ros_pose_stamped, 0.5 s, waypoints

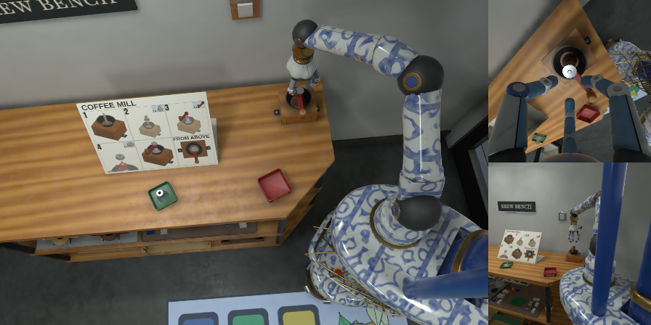R 554 -228 203, 0 -1 -100, -86 52 0, 42, tips 0 -29 147, 25 14 147, -25 14 147. Base. Camera 270 402 1294, 24 -26 -94, -83 -56 -6
pose: {position: {x: 0.5542, y: -0.2280, z: 0.2032}, orientation: {x: 0.492, y: -0.871, z: 0.002, w: 0.003}}
gripper: {position: 0.0415}
thumb: {thumb_x: 0.0000, thumb_y: -0.0293, thumb_z: 0.1468}
index: {index_x: 0.0246, index_y: 0.0143, index_z: 0.1467}
middle: {middle_x: -0.0246, middle_y: 0.0145, middle_z: 0.1466}
base: {forward: 0.0000, left: 0.0000, turn_left: 0.000}

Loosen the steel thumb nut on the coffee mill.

pose: {position: {x: 0.5537, y: -0.2383, z: 0.1535}, orientation: {x: 0.492, y: -0.871, z: 0.002, w: 0.004}}
gripper: {position: 0.0418}
thumb: {thumb_x: 0.0000, thumb_y: -0.0290, thumb_z: 0.1470}
index: {index_x: 0.0249, index_y: 0.0144, index_z: 0.1468}
middle: {middle_x: -0.0248, middle_y: 0.0147, middle_z: 0.1467}
